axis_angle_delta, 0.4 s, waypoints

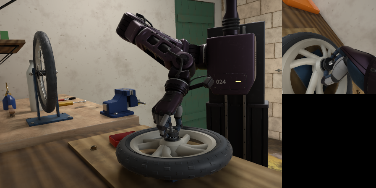R 500 -94 91, -1 0 -100, 98 -21 -1, 26, tips 13 13 91, 13 65 92, 5 37 56, -8 34 50, -18 34 46. Base. Camera 1036 119 278, -87 -48 -12, -48 88 -6

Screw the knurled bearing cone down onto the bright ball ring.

position: 0.2 0.0 -0.1; rotation: 0.00 0.00 1.00 43.3; thumb: 0.0 0.0 0.0; index: 0.0 0.0 0.0; middle: 0.0 0.0 0.6; ring: 0.0 0.0 0.3; little: 0.1 0.0 0.1
base: 0.0 0.0 0.0
